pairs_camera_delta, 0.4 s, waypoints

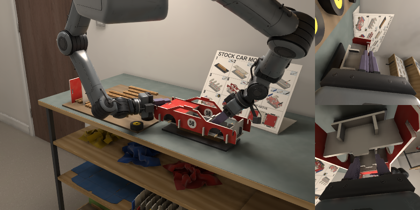R 239 57 1272, -51 56 65, -61 29 -74, 46. L 40 -12 1420, 92 -12 36, 2 -93 -37, 4. Base. Camera 610, 0 -93 -37

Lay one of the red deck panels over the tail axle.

R: position x=-1 y=+5 z=+1 rotation rx=-0.4 ry=+0.3 rz=-0.2 | L: position x=-1 y=+1 z=+2 rotation rx=-0.6 ry=+0.4 rz=-0.8 grip=-4 | base forward=+0 left=+0 turn_left=+0.0
